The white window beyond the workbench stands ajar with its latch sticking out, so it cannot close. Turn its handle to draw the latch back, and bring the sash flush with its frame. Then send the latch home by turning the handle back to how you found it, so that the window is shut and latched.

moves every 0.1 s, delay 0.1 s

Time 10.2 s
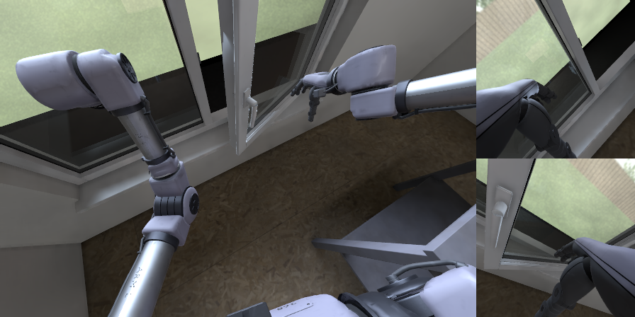C565 R552596349500600500472500596096t515488623i526605624m505606625r484606622l460602603e602503270 L427586330500600500527500404096t515512623i526395624m505394625r484394622l460398603e458602268

hold
R500501500
Rm500497500
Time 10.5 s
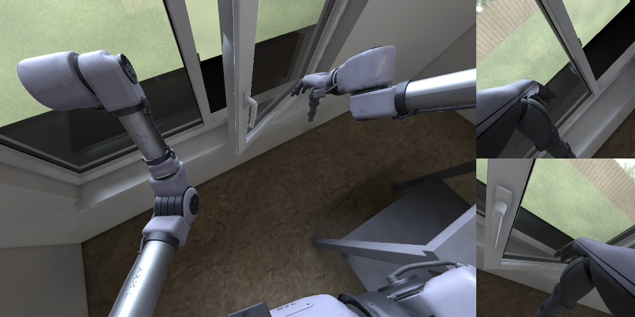C565 R552597349500600500472500596096t515488623i526605624m505606625r484606622l460602603e602503271 L427587330500600500527500404096t515512623i526395624m505394625r484394622l460398603e458602268

Rm500480498r501487501l501497502
Rm500453483r503461494l505476506
Ri500499500m500444459r505439468l512445493
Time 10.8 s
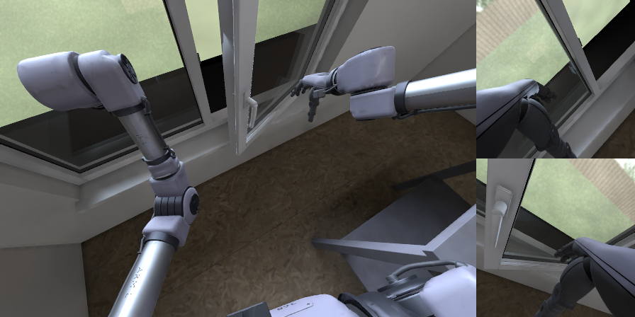C565 R552597349500600500472500596096t515488623i526605624m505601625r484604622l460602603e602503271 L427587330500600500527500404096t515512623i526395624m505394625r484394622l460398603e458602268

Rm500460454r504448450l512440464
Rm500484466r501474452l507462452
